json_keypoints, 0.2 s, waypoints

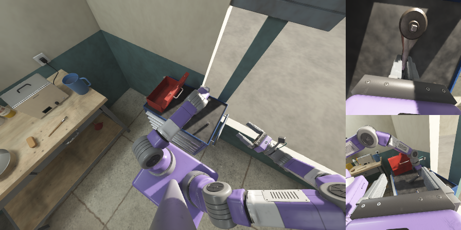R 417 -191 335, 28 96 -7, 95 -29 -8, 94. L 620 124 65, 18 -2 -98, -10 -100 0, 14. Camera 22 34 953, 37 24 -90, 54 -84 0
{"right": {"points": [382.9, -305.3, 343.3, 362.5, -174.1, 339.6, 471.2, -207.0, 330.1]}, "left": {"points": [598.5, 125.6, 183.5, 617.9, 106.5, 65.4, 621.1, 140.7, 65.4]}}

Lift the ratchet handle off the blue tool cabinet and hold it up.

{"right": {"points": [382.8, -305.3, 343.3, 362.4, -174.1, 339.7, 471.1, -206.9, 330.2]}, "left": {"points": [602.8, 124.4, 161.5, 622.8, 112.7, 43.3, 624.7, 132.6, 43.4]}}
